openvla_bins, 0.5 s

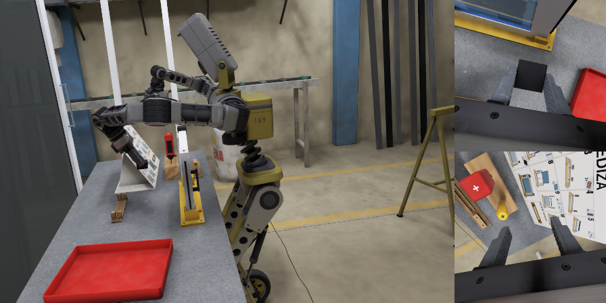R -364 -194 1916, -15 90 40, -99 -15 -3, 59. L -325 37 1418, 56 76 34, 17 29 -94, 40. Base. Camera 1436, -8 -95 -31

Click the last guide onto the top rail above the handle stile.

128 128 128 128 128 128 138 145 109 121 121 58 106 70 128 128 128
